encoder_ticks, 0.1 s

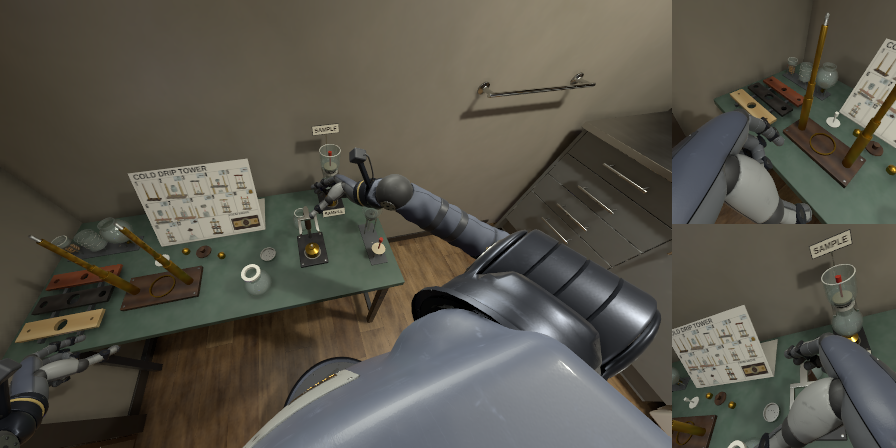R joints -5 50 -3 133 37 -54 96, 486 -220 367, 37 76 -53, 83 -53 -18, 96, tips 15 -12 123, 21 106 124, 4 106 125, -13 107 122, -28 104 102. L joints -16 21 19 126 26 -62 55, 464 340 268, 44 -47 -77, -73 -68 0, 49, tips 15 -3 125, 15 -90 125, 6 -44 74, -10 -40 66, -21 -39 59. Torso joints 799. Head -33 53. Camera 112 -41 803, 51 -33 -80, -55 -84 0
1987,2617,2012,3556,2474,1436,3140,96,15,-12,123,21,106,124,4,106,125,-13,107,122,-28,104,102,1866,2287,2259,3479,2347,1347,2674,49,15,-3,125,15,-90,125,6,-44,74,-10,-40,66,-21,-39,59,799,1669,2648

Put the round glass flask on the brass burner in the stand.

2008,2572,1953,3541,2419,1444,3123,96,15,-12,123,21,106,124,4,106,125,-13,107,122,-28,104,102,1866,2287,2259,3478,2348,1348,2674,49,15,-3,125,15,-91,125,6,-44,74,-10,-40,66,-21,-39,59,799,1669,2648
